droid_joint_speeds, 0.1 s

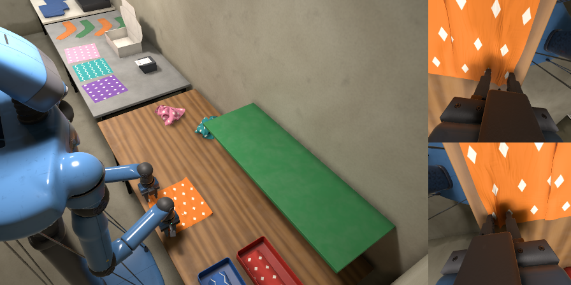R joints -19 -15 111 0 -96 -71, 326 -131 14, 0 0 -100, 100 1 0, 28. L joints -26 -13 110 0 -97 -64, 325 94 14, 0 0 -100, -100 0 0, 38. Torso joints 735. Base. Camera 118 -825 1348, 38 59 -72, 85 -52 2

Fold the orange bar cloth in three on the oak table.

[0.05, 0.07, -0.06, 0.01, -0.02, -0.04, 0.81, 0.04, 0.05, -0.04, 0.00, -0.01, -0.04, 0.70, 0.000, 0.000, 0.000, 0.00]
